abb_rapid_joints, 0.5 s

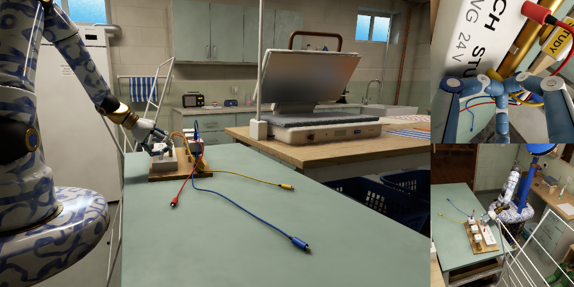R joints -78 19 -22 133 -86 37 141, 429 258 82, 77 -8 -64, 63 -8 77, 1, tips 0 -7 129, 9 4 133, -8 4 133. Torso joints 494. Base. Camera 302 -601 298, 32 92 -23, 94 -33 -1
MoveAbsJ [-77.5,18.7,-22.1,132.7,-85.7,36.9,140.5], vmax, fine, tool0;
g_MoveTo 0.8;
Set_thumb [0.0,-6.5,129.4];
Set_index [8.7,4.0,133.0];
Set_middle [-8.2,3.9,133.1];
Set_torso [494.0];
Set_base [0.0,0.0,0.0];

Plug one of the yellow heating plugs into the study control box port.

MoveAbsJ [-77.2,17.8,-22.1,132.7,-85.1,36.4,138.8], vmax, fine, tool0;
g_MoveTo 0.0;
Set_thumb [0.0,-4.2,128.0];
Set_index [-4.2,-2.1,123.6];
Set_middle [4.7,-2.2,123.7];
